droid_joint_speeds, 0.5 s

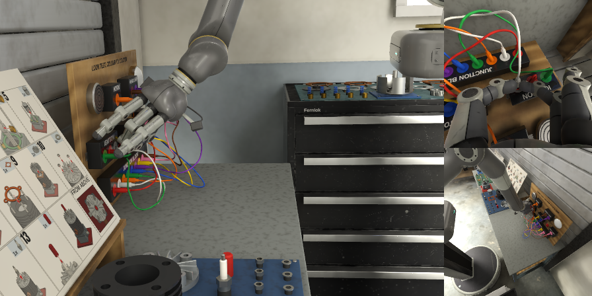R joints 6 52 12 109 -26 -26 -49, 727 137 152, 61 35 -71, -11 93 36, 2, tips 0 -14 159, 30 102 174, 0 12 162, -30 95 176. Torso joints 901. Base. Camera 275 1131 411, 22 -94 -24, -97 -22 -3

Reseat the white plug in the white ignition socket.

[0.00, 0.00, 0.00, 0.00, 0.00, 0.00, 0.00, 1.00, 0.000, 0.000, 0.000, 0.000, 0.000, 0.000, 0.000, 0.000, 0.000, 0.000, 0.000, 0.000, 0.000, 0.000, 0.000, 0.000]
